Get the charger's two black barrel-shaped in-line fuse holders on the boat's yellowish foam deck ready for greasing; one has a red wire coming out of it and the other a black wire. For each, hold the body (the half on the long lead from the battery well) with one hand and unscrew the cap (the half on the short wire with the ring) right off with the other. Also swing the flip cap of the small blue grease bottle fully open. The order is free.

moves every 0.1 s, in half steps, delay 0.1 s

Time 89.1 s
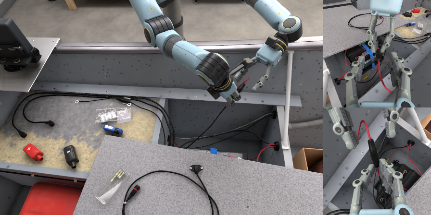C556 R542667367538590520550498414011e481634422 L553661376433546441434500575056e567624485

hold
hold
hold
hold
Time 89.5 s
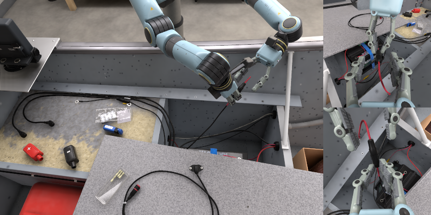C556 R542667367538590520550498414011e481634422 L553661376433546441434500575056e567624485

hold
hold
R505496503 L498498501477518480472
R509494501499500498500 L497500499453534458500
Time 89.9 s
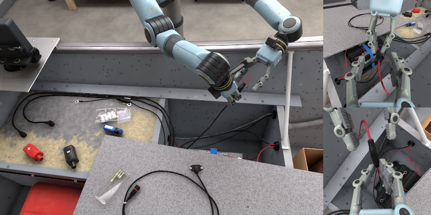C556 R542666367538590520550498414011e482634422 L553661376433545441438509578054e568623485

R509494501 L497500499444538449500
R509494501501500497500 L496500499443538447500
L496500499443540447500
R503496503 L497500499444540449500
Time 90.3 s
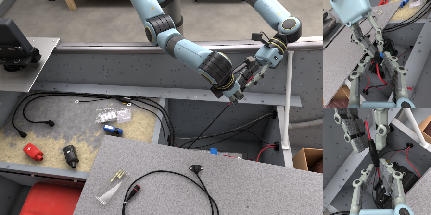C556 R544666367539590521550498414011e482633422 L552661375433546441475560575028e567621484

L497500499444540449500e506468492
L498500501447536452500e504486494
L499498503467522471500
L499500503488508489500
